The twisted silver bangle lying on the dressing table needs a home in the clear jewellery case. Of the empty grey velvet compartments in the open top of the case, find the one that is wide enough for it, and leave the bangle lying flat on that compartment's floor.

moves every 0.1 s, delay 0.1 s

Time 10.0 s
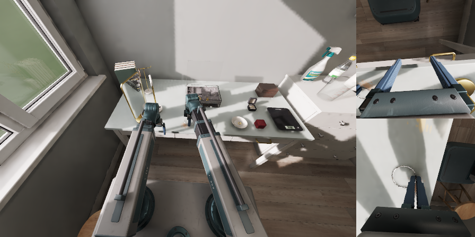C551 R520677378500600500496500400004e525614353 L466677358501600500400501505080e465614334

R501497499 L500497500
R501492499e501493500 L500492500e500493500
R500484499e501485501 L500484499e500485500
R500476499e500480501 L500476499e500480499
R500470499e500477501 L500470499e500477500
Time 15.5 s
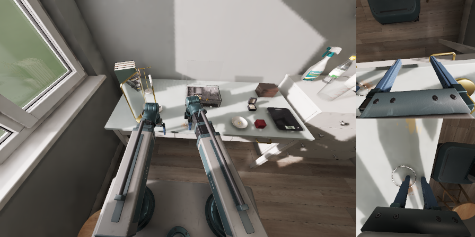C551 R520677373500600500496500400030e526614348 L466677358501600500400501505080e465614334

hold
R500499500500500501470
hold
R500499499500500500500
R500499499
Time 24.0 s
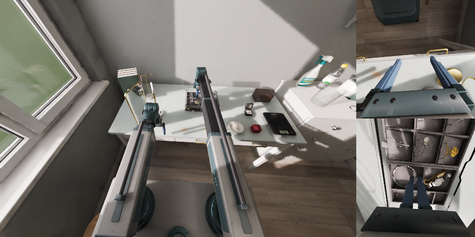C551 R540677453500600500495500400008e542614428 L466677358501600500400501505080e465614334

R500469499e500477500 L501470499e500477501
R500469499e500477500 L501469500e500477501
R501470499e500478500 L500471500e500478501
R501475499e500478500 L500475499e500478500
R500483499e500485500 L500483499e500485500
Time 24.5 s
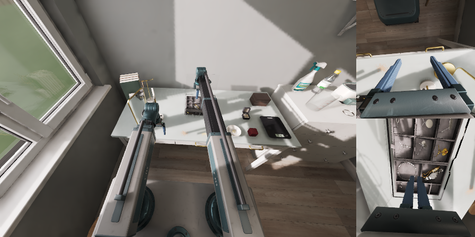C551 R540677453500600500495500400008e542614428 L466677358501600500400501505080e465614334

hold
hold
L500500499
hold
R500498499500500500540
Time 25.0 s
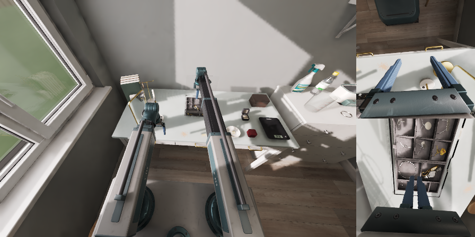C551 R540677453500600500495500400008e542614428 L466677358501600500400501505080e465614334

R500498493500500500540
R501498485500500500540
R501498469500500500540
R501498454500500500540
R501498444501500500540
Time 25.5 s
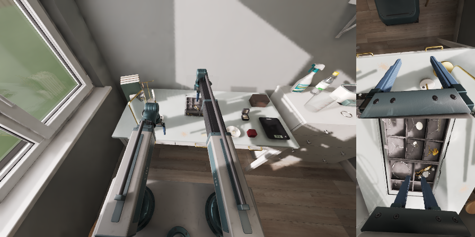C551 R540677444500600500495500400036e542614422 L466677358501600500400501505080e465614334

R501498443501500500537
R501498454
R500499469
R500499484
R500499493
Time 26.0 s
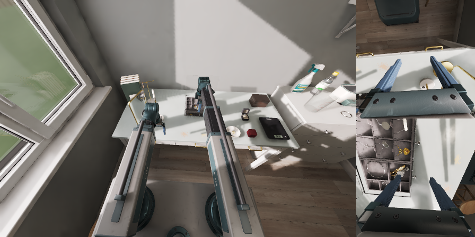C551 R541677421500600501495501400080e543614397 L466677358501600500400501505080e465614334

R500498498
hold
hold
hold
hold
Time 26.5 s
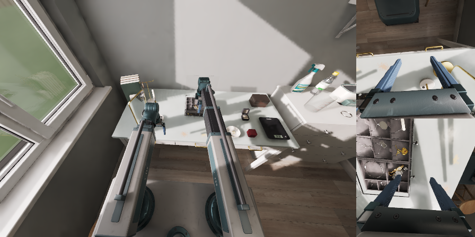C551 R541677420500600500495500400080e543614395 L466677358501600500400501505080e465614334

hold
hold
hold
hold
hold
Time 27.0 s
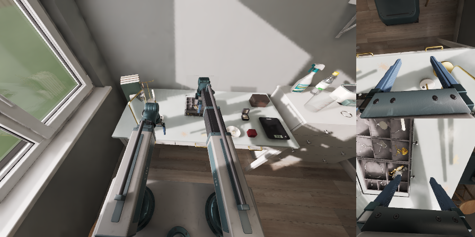C551 R541677420500600500495500400080e542614395 L466677358501600500400501505080e465614334

hold
hold
hold
hold
hold
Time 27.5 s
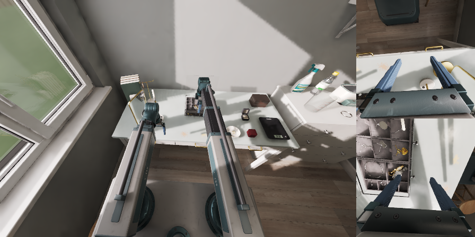C551 R541677420500600500495500400080e542614395 L466677358501600500400501505080e465614334

done
